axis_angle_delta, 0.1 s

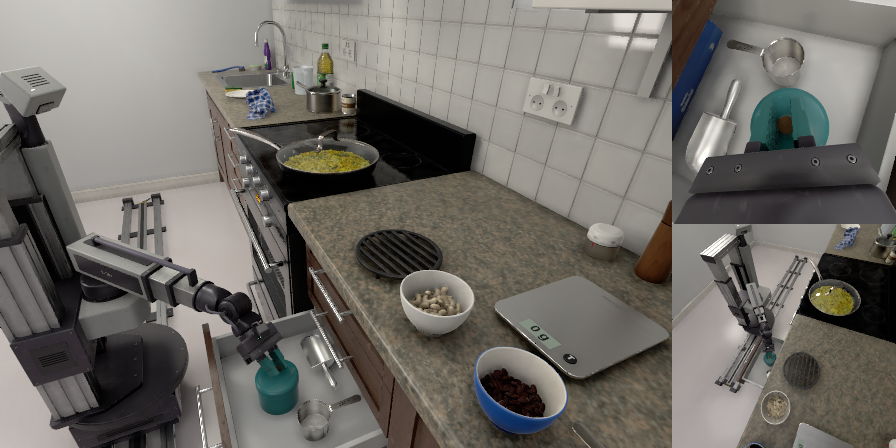R 446 -519 116, 35 -70 -62, -89 -45 0, 19. Base. Camera 313 -1168 905, 35 79 -50, 91 -41 0

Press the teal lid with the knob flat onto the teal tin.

position: 0.0 0.0 0.0; gripper: 4.0
base: 0.0 0.0 0.0
